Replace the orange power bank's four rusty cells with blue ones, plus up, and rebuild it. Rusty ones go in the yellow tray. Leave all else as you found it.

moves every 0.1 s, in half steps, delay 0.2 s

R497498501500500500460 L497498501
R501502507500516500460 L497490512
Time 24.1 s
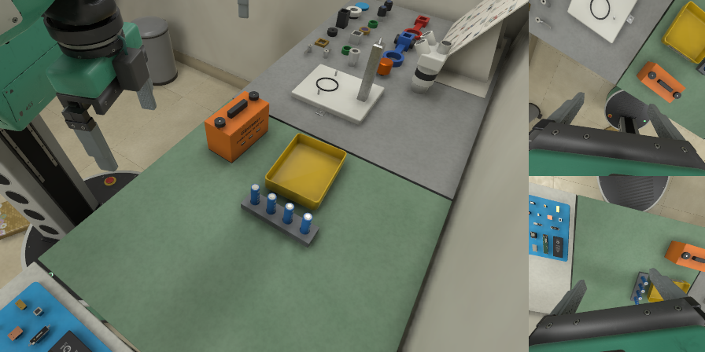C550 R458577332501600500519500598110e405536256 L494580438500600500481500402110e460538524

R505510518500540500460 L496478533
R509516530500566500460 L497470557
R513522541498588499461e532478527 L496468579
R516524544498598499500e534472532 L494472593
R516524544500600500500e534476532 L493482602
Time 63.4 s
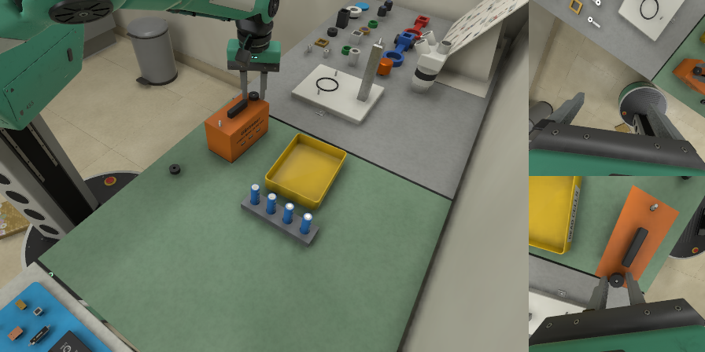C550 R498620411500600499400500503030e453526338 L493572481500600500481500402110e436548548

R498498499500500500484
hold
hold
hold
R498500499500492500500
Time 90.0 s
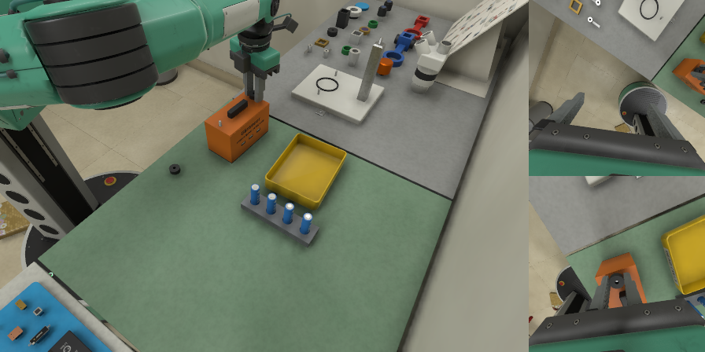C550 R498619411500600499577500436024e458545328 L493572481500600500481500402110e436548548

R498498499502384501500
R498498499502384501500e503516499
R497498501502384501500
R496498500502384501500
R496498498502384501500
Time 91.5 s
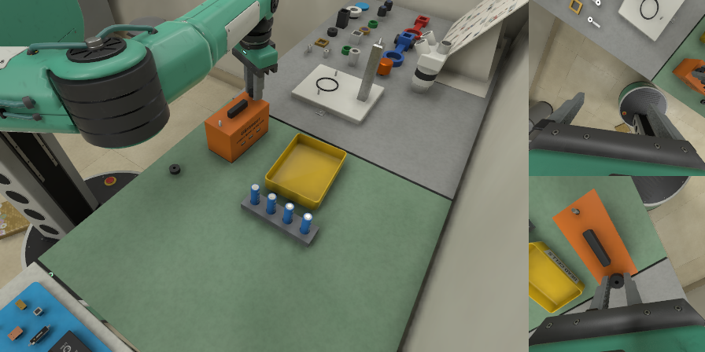C550 R498618411500600499444501583024e460556326 L493572481500600500481500402110e436548548

R498476495500502500490
R496456489500506500500
R492454473500518500500
R489462456500532500500
R485482435502548501500
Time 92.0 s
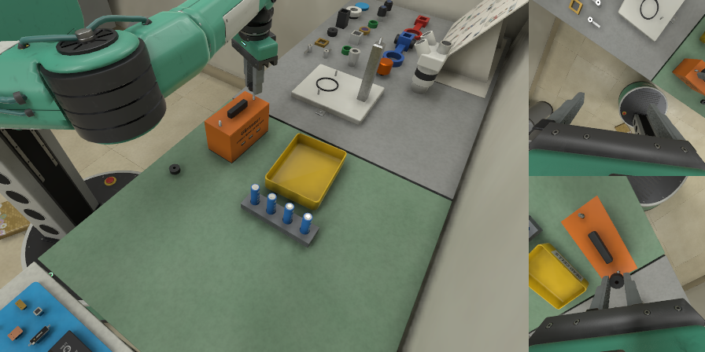C550 R497612409500600499447501585023e459553325 L493572481500600500481500402110e436548548

R480504420500560500500e477488427
R478518410500566500500
R479524408500568500500
R479528408499568502500
R479528408499568502500
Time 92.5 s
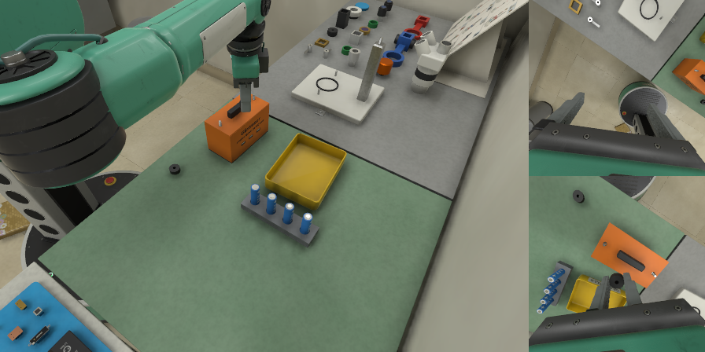C550 R493611389501600500497500600023e454549307 L493572481500600500481500402110e436548548

R478528410500568500500
R477532412498566499500
R480544420498558499500
R485554435500548500500e473522458
R489564454500534500500e483526473
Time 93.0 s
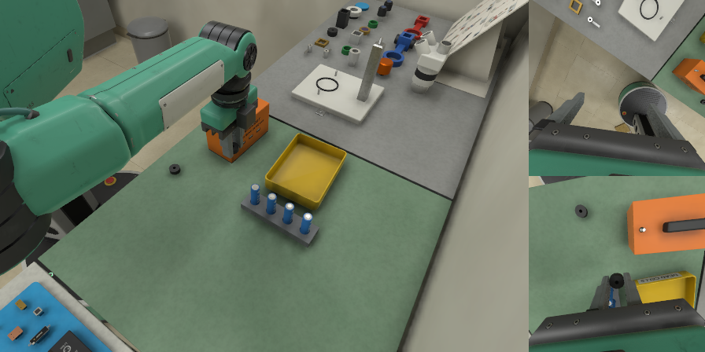C550 R488620364501600500558500582023e443551285 L493572481500600500481500402110e435548548

R492570473500522500500e492534483
R495566487500510500500e502536496
R496556494e507530505
R496540498
R498526499
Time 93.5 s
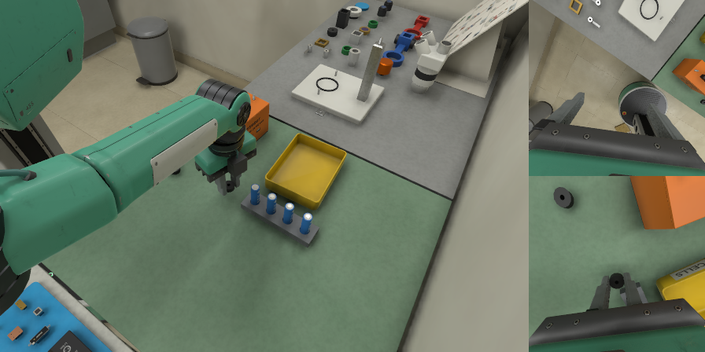C550 R486639355500600500575500566023e439559278 L493572481500600500481500402110e435548548

R498512499
R498504499
hold
hold
R498502499500500500510
hold
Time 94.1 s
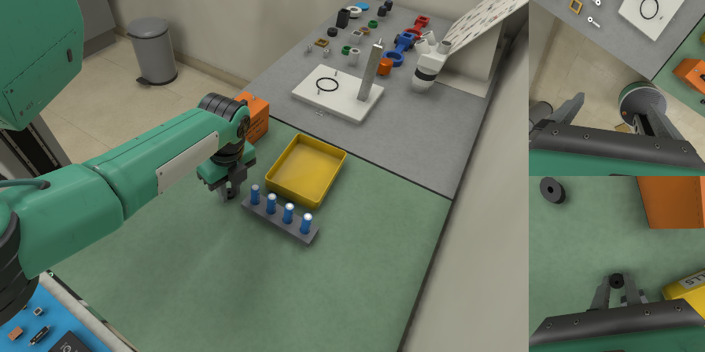C550 R486643355500600500575500566023e439562279 L492572481500600500481500402110e435548548

hold
hold
R498486499500502500500
R497466501
R499446508500508500497
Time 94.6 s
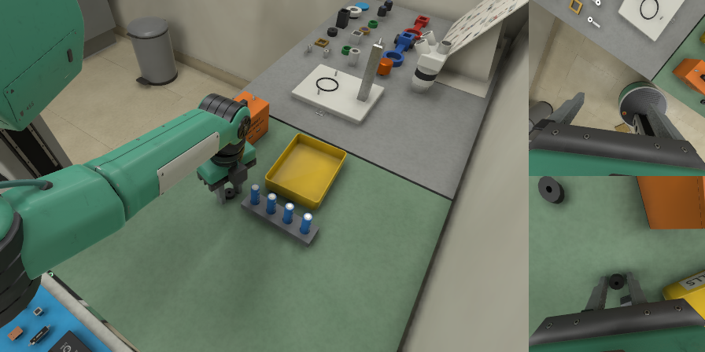C550 R486644355500600500575500566033e439563279 L493572481500600500481500402110e436548548

R500432520500518500500
R500428535500532500500
R502428551500546500500
R503434564500558500500e529460550
R503442573498568499500e533460560
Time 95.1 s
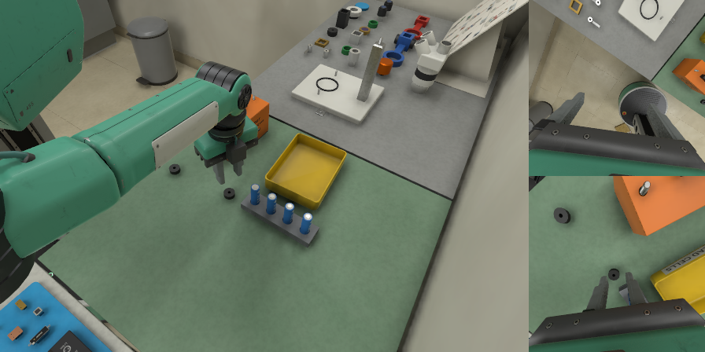C550 R487629360500600500584500554030e440556281 L493572481500600500481500402110e435548548

R504448580498574499500e532462566
R504450582500574500500
R504452580501574498500
R502456575501570498500
R502472566500562500500
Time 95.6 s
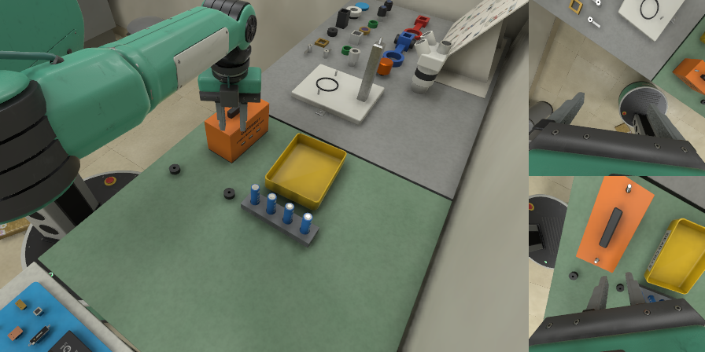C550 R488614381500600499600500493030e449545297 L493572481500600500481500402110e436548548

R501490553500550500500
R500510535501534498500
R498526519501520498500
R499526508
R499510502500502500500
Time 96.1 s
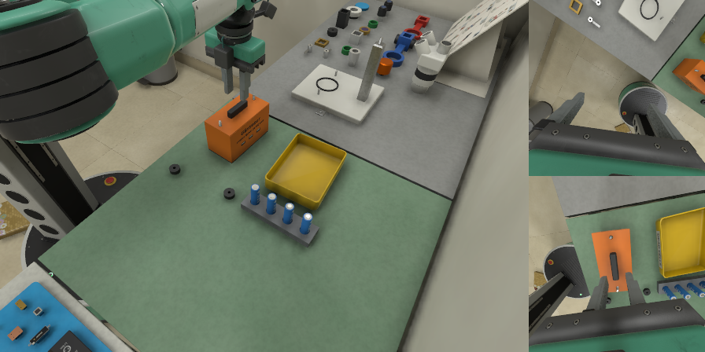C550 R489609398500600500583500444030e453540312 L493572481500600500481500402110e436548548

R498500499
hold
hold
R496514498
R496530498501502498500
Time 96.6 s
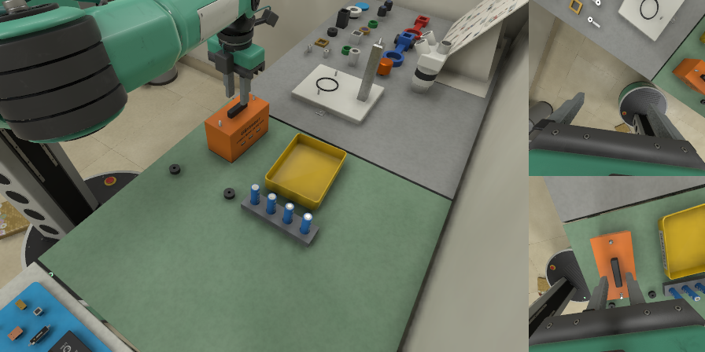C550 R489612399500600499580500440030e454542314 L493572481500600500481500402110e436548548

R496536498
R498530499500500500500
R498516499
hold
hold
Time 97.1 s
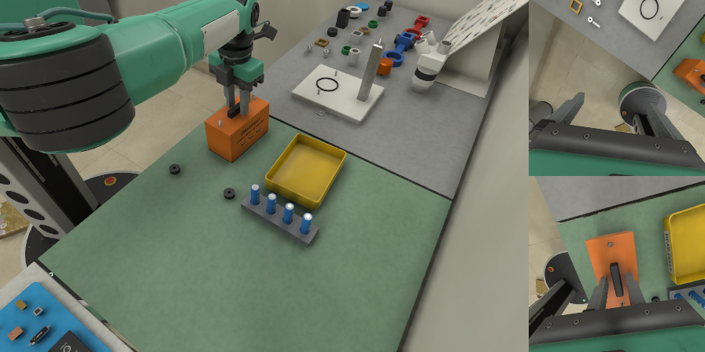C550 R489620399500600500580500440030e455545314 L493572481500600500481500402110e436548548

R496498498500500500476
hold
hold
hold
hold
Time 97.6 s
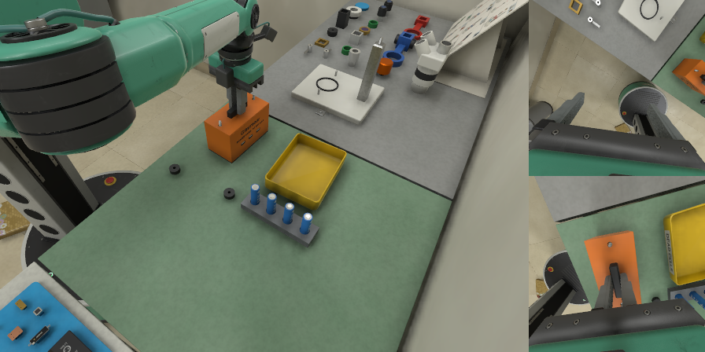C550 R489620399500600500580500440013e455546314 L493572481500600500481500402110e436548548

hold
R498476499
R498450499e494472499
R498426499e489460500
R499416497e487460499
R499410497
R499410497
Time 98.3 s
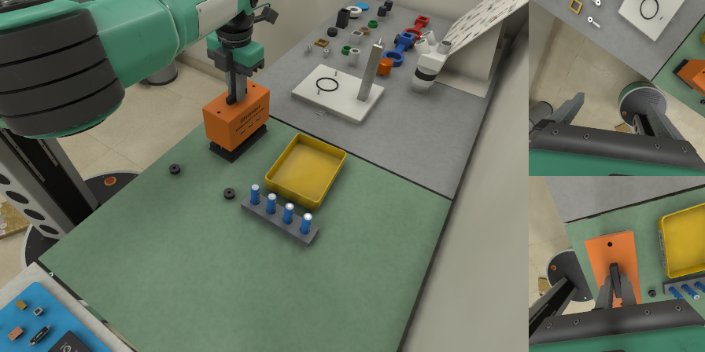C550 R489609399500600500580500440013e454540314 L493572481500600500481500402110e436548548

R495414496
R491416490
R482430471
R470452448
R459486428
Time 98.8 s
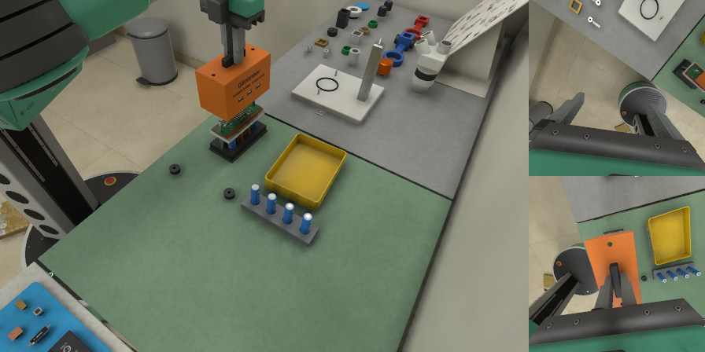C550 R488585397500600500580500440013e450529313 L493572481500600500481500402110e436548548

R453516417e465506419
R450530415e462512416
R450534415e460520417
R451538418e458526421
R455546424e458530427
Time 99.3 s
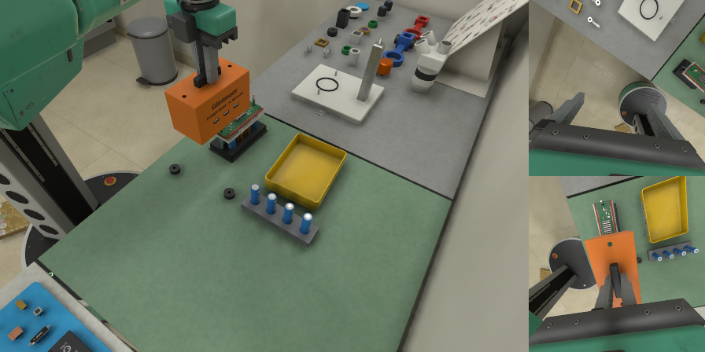C550 R476586377501600500580499440013e440528293 L493572481500600500481500402110e436548548

R462558438e466532442
R472570455
R483576473
R490578487
R495570496
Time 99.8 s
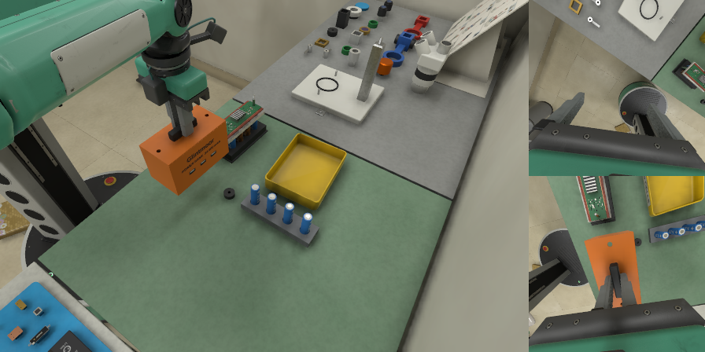C550 R467603360500600500580500440013e430537275 L493572481500600500481500402110e435548548

R496560498
R498544499e508520501
R498530499e507514503
R498512499e503506499
hold
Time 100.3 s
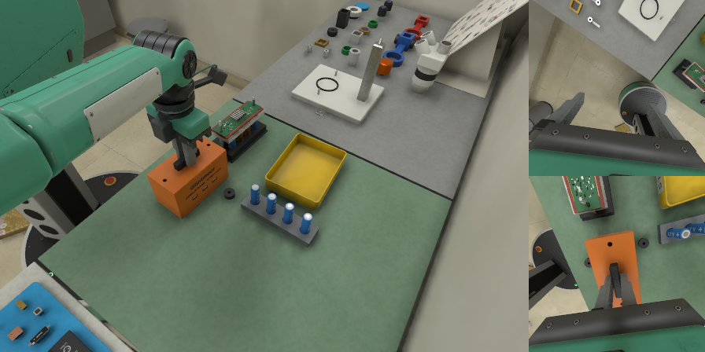C550 R466620359500600499580500440013e433546274 L493572481500600500481500402110e435548548

hold
hold
R498500499502500501517
hold
hold
hold
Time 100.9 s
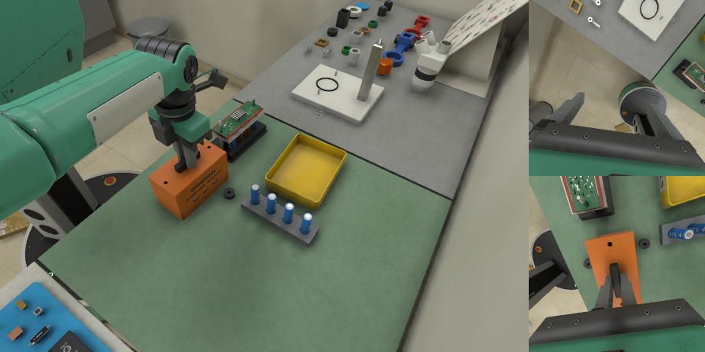C550 R466621359500600500580500440023e433547274 L493572481500600500481500402110e435548548

R497488501501500498540
R500466504501500498540
R511456520500500500521
R526458546
R537472566
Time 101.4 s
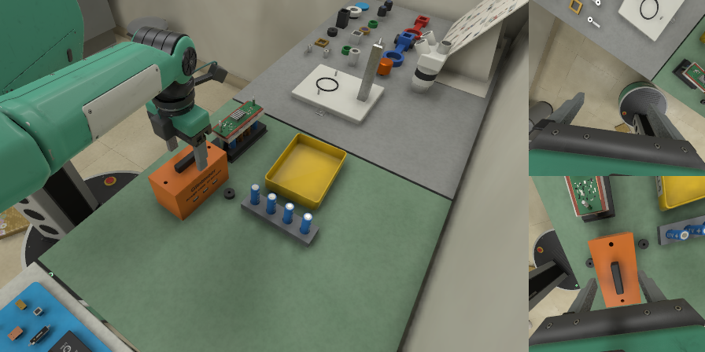C550 R467618360500600500580500440071e432545274 L493572481500600500481500402110e435548548

R544492580e555492579
R545508583
R545512583
R544512580
R543512577
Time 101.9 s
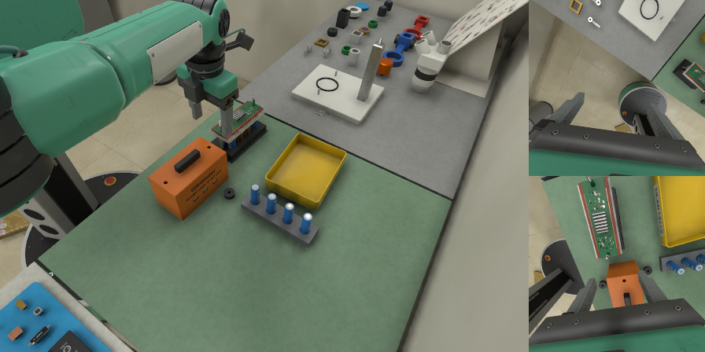C550 R478614380499600500580500440072e445542292 L493572481500600500481500402110e436548548

R537510566
R528506551
R514502528
R505500509
hold
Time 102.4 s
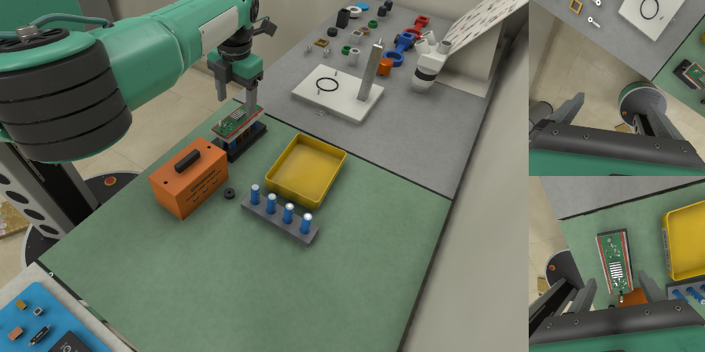C550 R489617399499600500580500440072e455546312 L493572481500600500481500402110e436548548

hold
hold
R496514498
R496530498
R496540498
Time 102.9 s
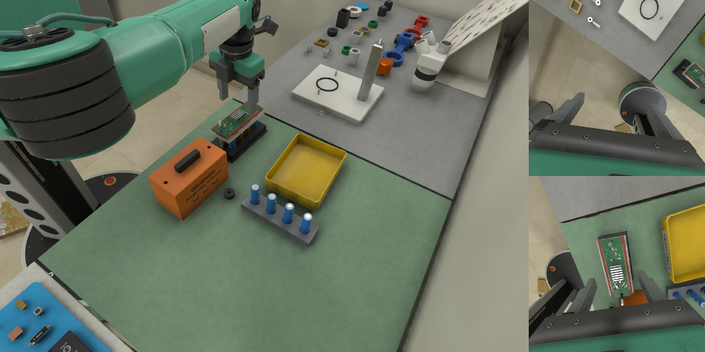C550 R489617399500600500580500440072e455546313 L493572481500600500481500402110e436548548

R497542497
R497540497
R498530499e505512509
R498516499
hold
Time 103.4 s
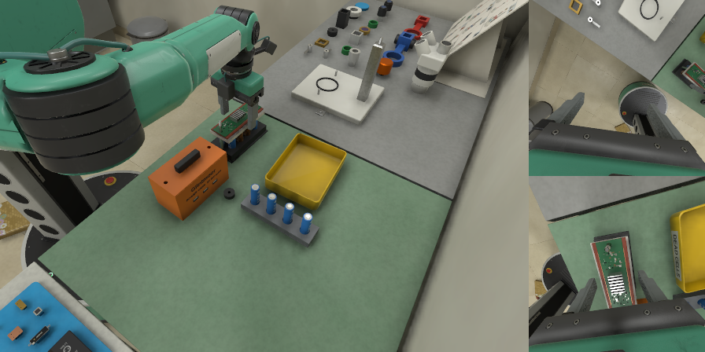C550 R489628399500600500580500440072e456552313 L493572481500600500481500402110e436548548

R496498498
R496496498498500499475
hold
R498498499
hold
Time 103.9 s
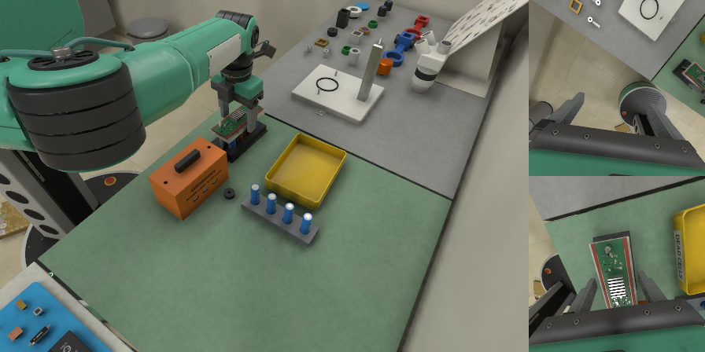C550 R489629399500600500580500440060e457552314 L493572481500600500481500402110e436548548

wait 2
R498476499
R498450499
R499428497
R498416495
R495416481
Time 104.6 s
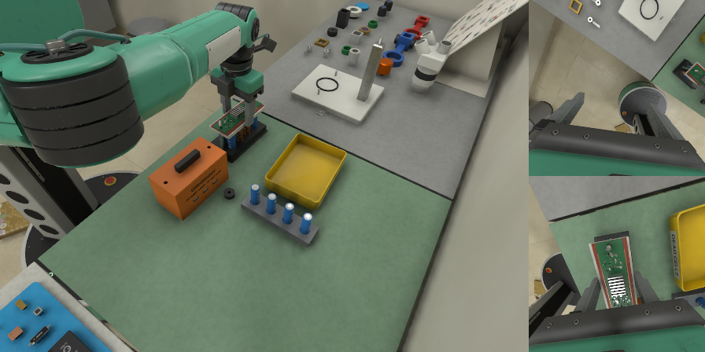C550 R489624399500600499580500440057e456549314 L493572481500600500481500402110e436548548

R494428463
R495456437
R492488414
R490510402
R488522401e462512422
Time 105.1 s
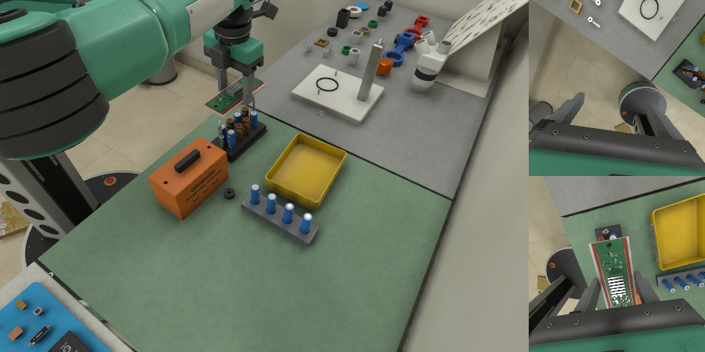C550 R488606393500600500580499440057e451540306 L493572481500600500481500402110e436548548

R488528401500500500500e460518426
R490528402e456518426
R490526402
R490526402
R489528399
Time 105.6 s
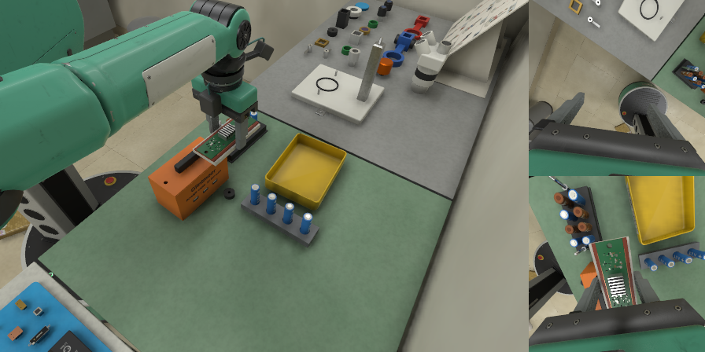C550 R486612364500600500580500440057e440544283 L493572481500600500481500402110e435548548

R488530401
R492540409
R493552421500500500500e460524461
R493564440
R494570463
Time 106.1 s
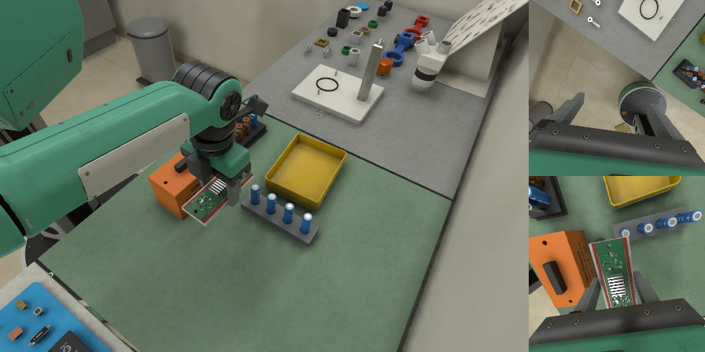C550 R484621337500600500580500440057e425551266 L493572481500600500481500402110e435548548

R496570483
R498560495
R498544499
R498530499
R498514499
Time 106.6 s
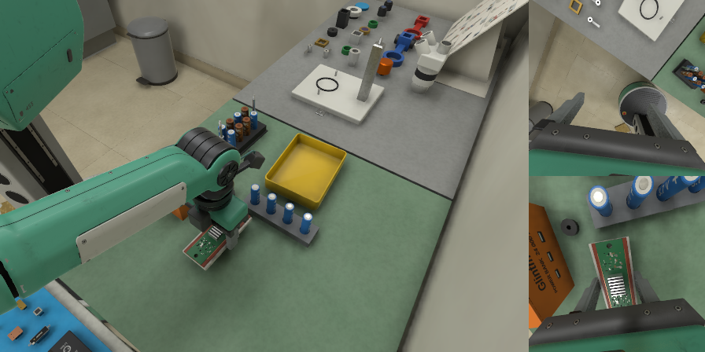C550 R483640328500600500580500440057e422559262 L493572481500600500481500402110e435548548

hold
hold
R497500501500500500515
hold
hold
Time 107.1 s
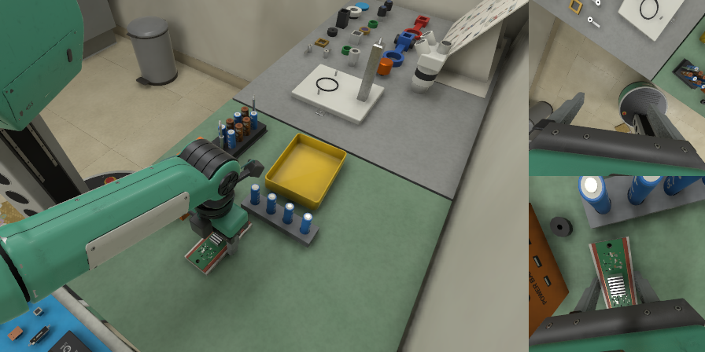C550 R484644327500600500580499440057e422561262 L493572481500600500481500402110e435548548

hold
R498494499
R498476499
R498454499
R498436504500498500500e497470501
R500424511500496500460e500464504
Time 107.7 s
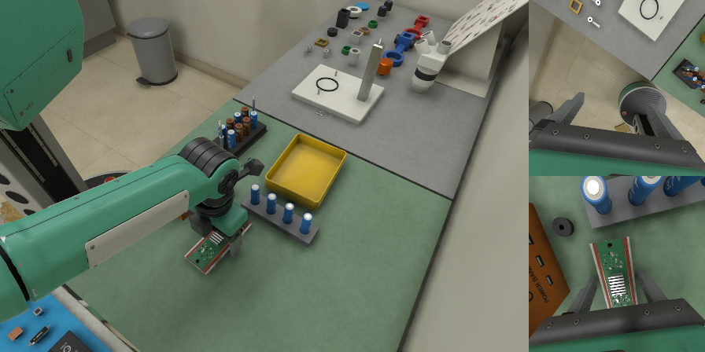C550 R483642328500600500580499440072e422561262 L493572481500600500481500402110e435548548

R500422524500492500460e510466513
R503428543500486500464e521466522
R504444565500478500500e537472536
R507456584500472500500e552478551
R507466590502468501500e556486557
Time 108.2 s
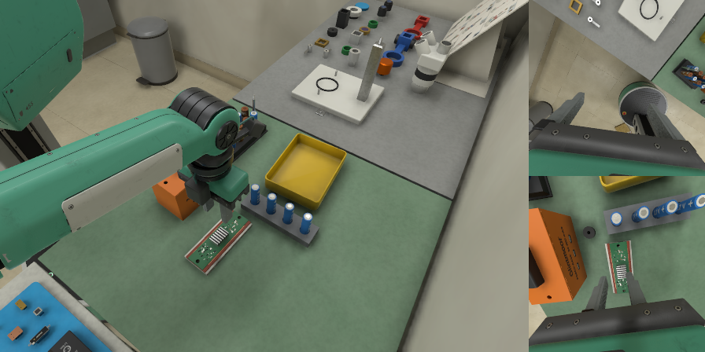C550 R484623333501600500584499445027e423551264 L493572481500600500481500402110e435548549

R507470595502468501500e556488561
R507474595500468500500e555488565
R507474595500468500500e554490571
R507474595500468500500e550490572
R507474595501466498500e546490575
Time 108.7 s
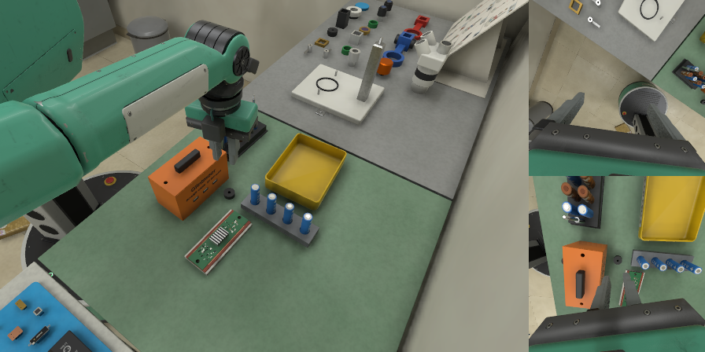C550 R486613358500600500596500472022e437546280 L493572481500600500481500402110e436548548

R508478593501468498500e542494575
R507486590502468501500e540500578
R505510579502472501500
R504534561501480498500
R501544533501488498500
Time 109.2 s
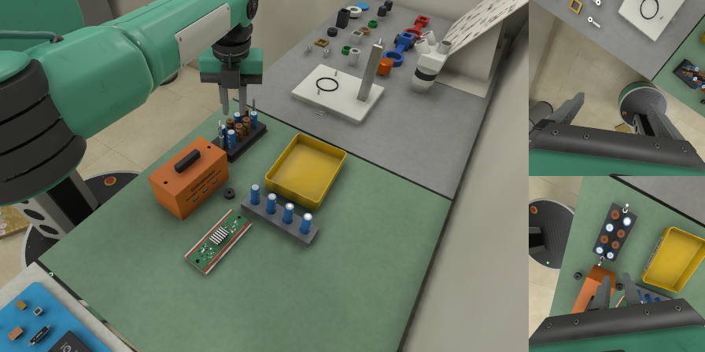C550 R489608385500600499600500503022e450544301 L493572481500600500481500402110e435548548

R499540513
R498522499
R496506498
hold
R498498499
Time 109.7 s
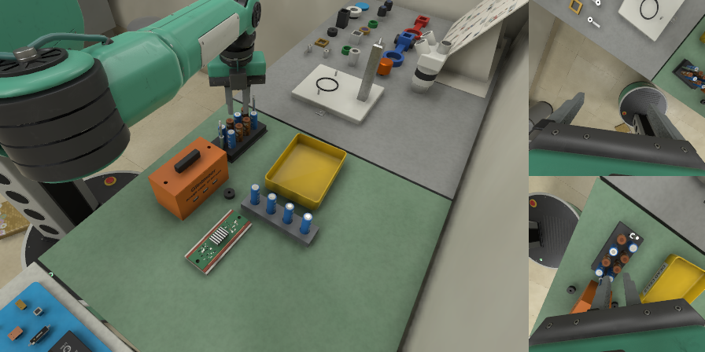C550 R489617394500600500599500514022e454549308 L493572481500600500481500402110e436548548

hold
hold
hold
R499498497
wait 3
R498518499
R498536499
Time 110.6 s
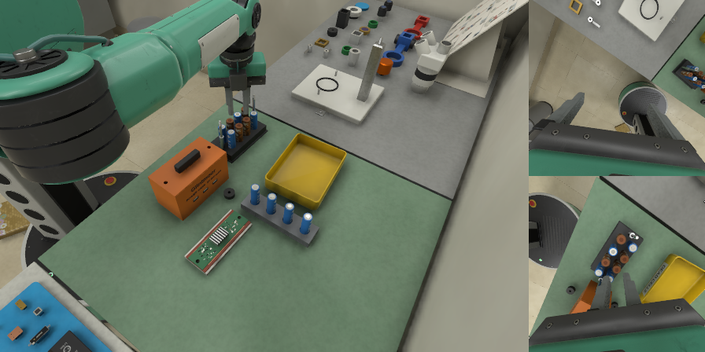C550 R490617394500600500599500513022e454549308 L493572481500600500481500402110e436548548

R496544498
R496542498
R498538499
R498530499
R496518498
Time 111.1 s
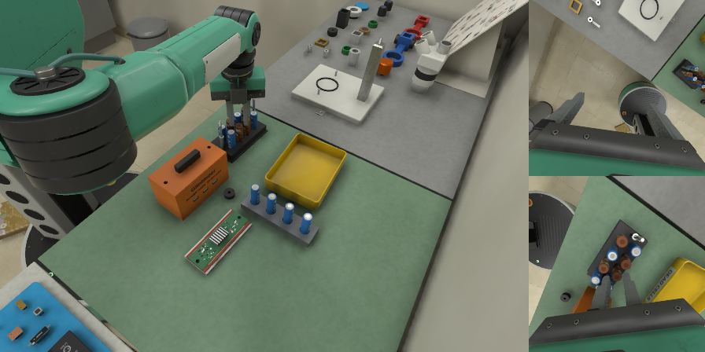C550 R490626394500600500599500513022e455554309 L493572481500600500481500402110e436548548

hold
R498498499
R498498499500500500486
hold
hold
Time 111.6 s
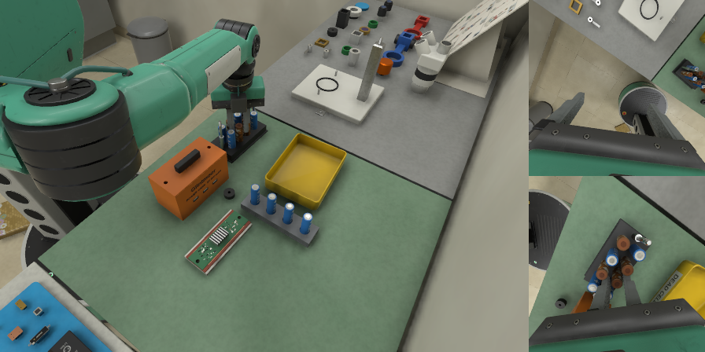C550 R490631394500600500599500513022e456557309 L493572481500600500481500402110e436548548

hold
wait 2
R498476499
R499450497
R499430497
R498418499e492456499
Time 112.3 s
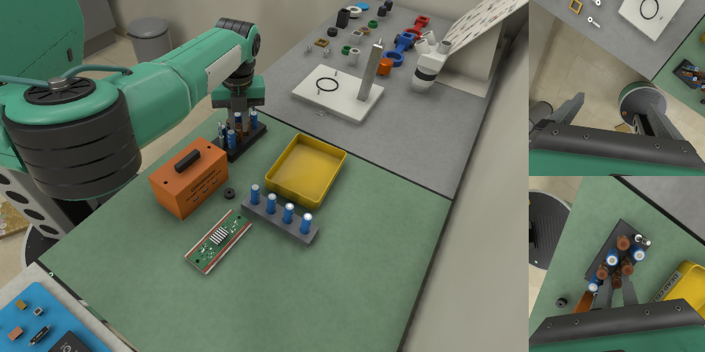C550 R490629394500600500599500513017e455556309 L493572481500600500481500402110e436548548

R501412498e491452500
R505416493e491458500
R522428479
R541442466
R561470450
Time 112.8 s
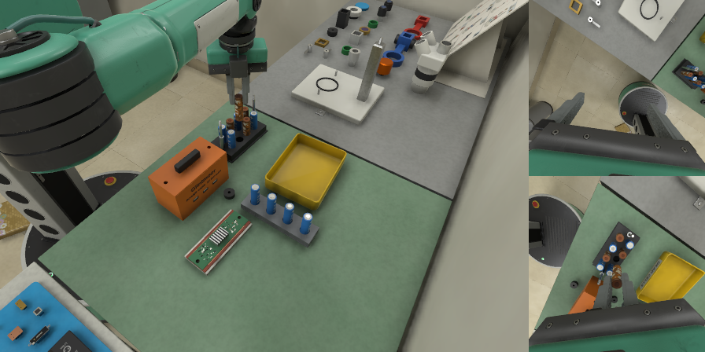C550 R490608394500600500599500514017e453544308 L493572481500600500481500402110e436548548

R573498442
R578514440
R578518440
R576520439
R574524440
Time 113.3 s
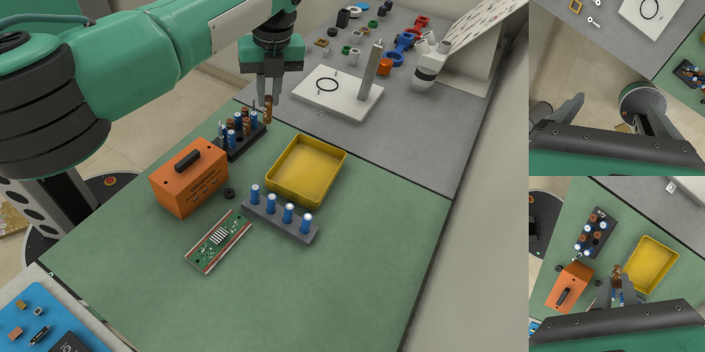C550 R505601382500600500599500513017e452544305 L493572481500600500481500402110e436548548

R568538444
R557554455
R537568470
R521574483
R508568492
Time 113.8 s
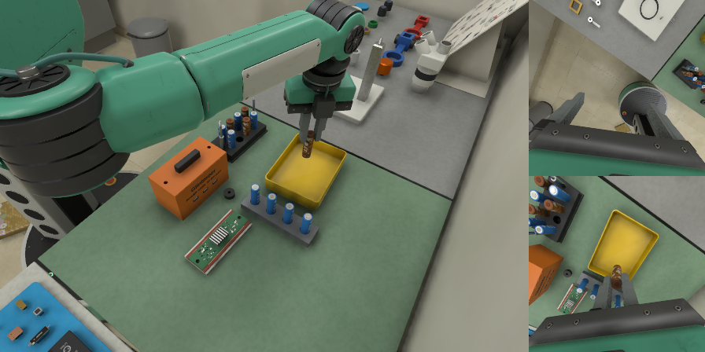C550 R528611366500600500599500513017e454553307 L493572481500600500481500402110e435548548

R499558497
R496544498
R496530498
R496514500
R497502501
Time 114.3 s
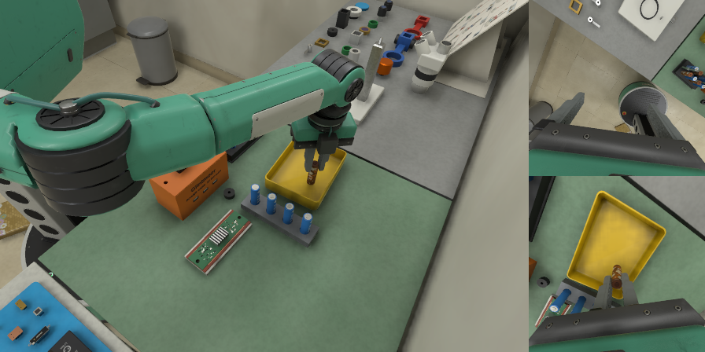C550 R531629363500600500599500513017e456562308 L493572481500600500481500402110e435548548

hold
hold
R498502499502500501510
hold
hold
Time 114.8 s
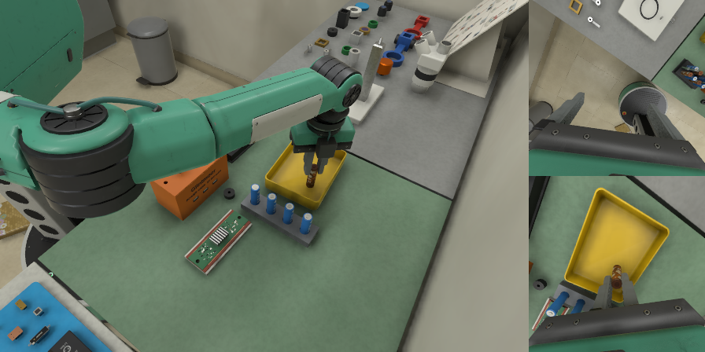C550 R531631363500600499599500513017e456563308 L493572481500600500481500402110e435548548

hold
R496484498
R495464496e501478503
R491448485
R483436469
